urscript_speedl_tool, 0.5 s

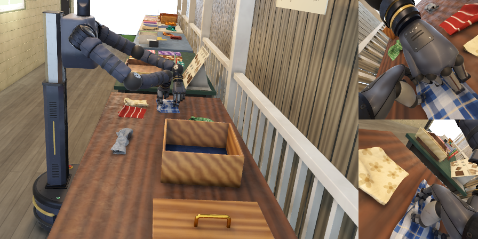R -64 671 2179, 3 100 0, -17 0 98, 30, tips 15 24 124, 24 70 125, 6 69 125, -10 40 67, -21 39 60. L 26 671 2191, -2 100 0, -18 0 98, 30, tips 15 -24 124, 23 -69 125, 6 -70 125, -10 -40 66, -21 -39 60. Base. Camera 686, 3 33 94, 100 -8 0

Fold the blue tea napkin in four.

speedl(in_tool([0.000, 0.000, 0.000, 0.00, 0.00, 0.00]), a=5) # right
rq_move(211) # right
set_thumb([0.000, 0.013, 0.000]) # right
set_index([0.000, -0.013, 0.000]) # right
set_middle([0.000, -0.011, -0.001]) # right
set_ring([0.000, 0.000, 0.000]) # right
set_little([0.000, 0.000, 0.000]) # right
speedl(in_tool([0.000, 0.001, 0.000, 0.00, 0.00, 0.00]), a=5) # left
rq_move(209) # left
set_thumb([0.001, -0.011, 0.000]) # left
set_index([0.000, 0.012, 0.000]) # left
set_middle([0.000, 0.014, 0.000]) # left
set_ring([0.000, 0.000, 0.000]) # left
set_little([0.000, 0.000, 0.000]) # left
set_base([0.000, 0.000, 0.000])
